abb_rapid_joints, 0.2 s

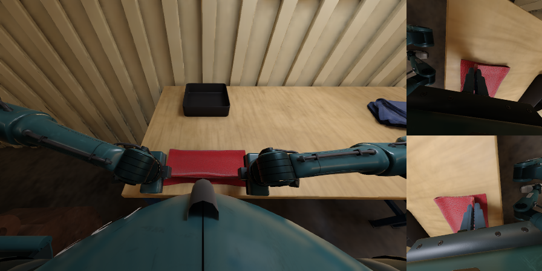R joints 68 49 -96 142 43 -89 7, 317 -147 838, 35 1 -94, -94 3 -34, 4. L joints 93 41 -120 141 48 -76 18, 323 137 840, 35 -1 -94, 94 -2 35, 4. Torso joints 361. Base. Head 0 48. Camera 108 0 1287, 67 0 -74, 0 -100 0
T_ROB_R: MoveAbsJ [68.3,48.5,-96.2,142.3,43.2,-89.5,7.0], vmax, fine, tool0;
T_ROB_R: g_MoveTo 3.9;
T_ROB_L: MoveAbsJ [93.0,40.9,-120.0,141.1,47.9,-76.0,17.9], vmax, fine, tool0;
T_ROB_L: g_MoveTo 3.8;
Set_torso [361.2];
Set_base [0.0,0.0,0.0];
Set_head [-0.1,48.1];

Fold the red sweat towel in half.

T_ROB_R: MoveAbsJ [68.2,48.9,-96.4,142.6,42.9,-89.6,7.0], vmax, fine, tool0;
T_ROB_R: g_MoveTo 1.0;
T_ROB_L: MoveAbsJ [93.0,41.2,-120.2,141.5,47.6,-76.3,18.0], vmax, fine, tool0;
T_ROB_L: g_MoveTo 0.9;
Set_base [0.1,-0.1,0.0];
